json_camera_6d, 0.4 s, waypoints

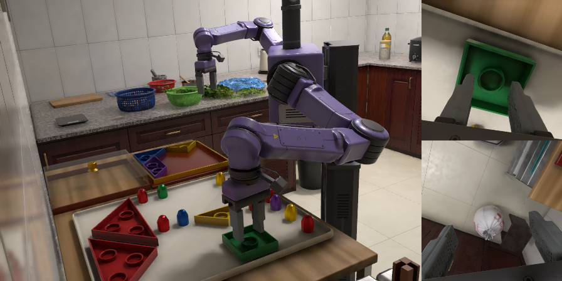R -14 -222 1674, 8 95 31, -51 30 -81, 94. L 83 196 854, 8 95 31, -83 23 -50, 45. Base. Camera 502, -8 -95 -31
{"right": {"position": [-0.014, -0.222, 1.674], "rotation": [0.858, 0.092, -0.505, -0.508, 0.302, -0.807], "gripper": 0.094}, "left": {"position": [0.083, 0.196, 0.854], "rotation": [0.546, 0.216, -0.809, -0.834, 0.233, -0.500], "gripper": 0.045}, "base": [0.000, 0.000, 0.000]}

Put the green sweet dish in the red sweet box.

{"right": {"position": [-0.014, -0.222, 1.674], "rotation": [0.859, 0.093, -0.503, -0.506, 0.302, -0.808], "gripper": 0.094}, "left": {"position": [0.085, 0.216, 0.861], "rotation": [0.547, 0.217, -0.809, -0.834, 0.233, -0.501], "gripper": 0.045}, "base": [0.000, 0.000, 0.000]}
